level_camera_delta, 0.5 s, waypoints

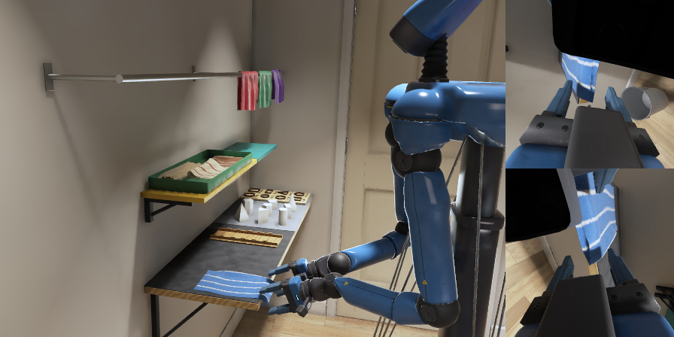R 92 711 1404, -90 41 18, -39 -91 12, 66. L 61 717 1296, -86 40 31, 39 91 -11, 64. Base. Camera 1468, 0 22 98, 100 -2 0

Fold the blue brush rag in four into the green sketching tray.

R484495505502500504495 L484495505501500504497 B500500500
